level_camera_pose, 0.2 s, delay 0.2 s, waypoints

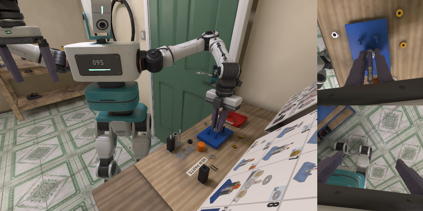R -446 151 504, 0 100 0, -100 0 6, 128. L 254 403 524, 0 100 0, 65 0 -76, 21. Camera 1309, -1 48 88, 100 2 0
R389538376500600500400500506128 L564601381500600500565500424021

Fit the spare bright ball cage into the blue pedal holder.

L564601381500600500565500424031
